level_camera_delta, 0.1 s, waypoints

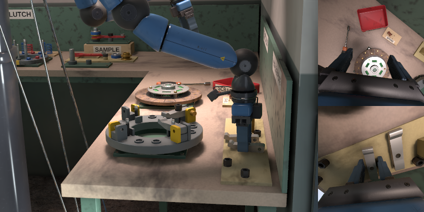R 219 487 1296, 3 100 -1, 32 0 95, 36. L 114 267 1914, 33 95 2, 23 -5 -97, 94. Base. Camera 511, -1 28 96, 100 2 0

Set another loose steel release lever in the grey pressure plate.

R500500500500500500464 L500500500 B500500500
